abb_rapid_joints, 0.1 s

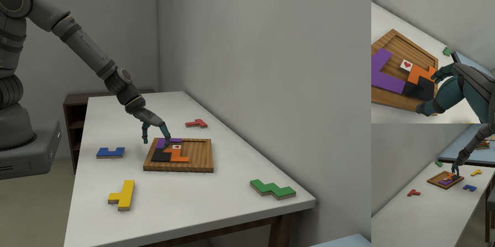R joints 23 19 13 121 103 -21 -80, 489 -119 845, 3 2 -100, 75 -66 1, 59, tips 13 4 105, 18 76 105, 3 76 106. Torso joints 490. Base. Camera 361 -859 1188, 27 90 -35, 96 -29 0
MoveAbsJ [22.7,19.2,13.1,121.5,102.8,-20.9,-79.8], vmax, fine, tool0;
g_MoveTo 59.5;
Set_thumb [12.6,3.7,104.6];
Set_index [17.7,75.8,105.5];
Set_middle [3.3,75.8,105.6];
Set_torso [490.4];
Set_base [0.0,0.0,0.0];

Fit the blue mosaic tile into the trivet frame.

MoveAbsJ [16.6,18.0,14.1,124.9,106.8,-33.8,-64.5], vmax, fine, tool0;
g_MoveTo 64.0;
Set_thumb [12.7,1.0,104.4];
Set_index [17.7,77.7,105.3];
Set_middle [3.1,77.9,105.5];
Set_base [0.0,0.1,0.0];
